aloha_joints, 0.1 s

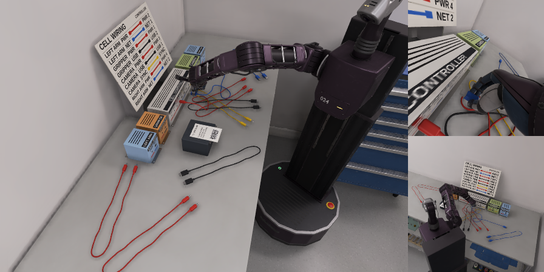R joints 110 10 128 88 10 39 -71, 356 -538 57, 9 -16 -98, -85 -53 1, 10, tips 12 29 104, 20 52 105, 6 53 105, -9 36 47, -18 35 43. Torso joints 632. Base. Camera 993 237 831, -45 -51 -73, -74 67 0
[1.920, 0.177, 2.238, 1.530, 0.175, 0.681, -1.243, 0.13, 0.012, 0.029, 0.104, 0.020, 0.052, 0.105, 0.006, 0.053, 0.105, -0.009, 0.036, 0.047, -0.018, 0.035, 0.043, 0.632, 0.000, 0.000, 0.000]

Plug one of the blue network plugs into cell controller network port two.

[1.890, 0.195, 2.233, 1.470, 0.177, 0.708, -1.228, 0.00, 0.014, 0.043, 0.100, 0.019, 0.045, 0.102, 0.005, 0.046, 0.102, -0.009, 0.036, 0.047, -0.018, 0.035, 0.043, 0.632, 0.000, 0.000, 0.000]
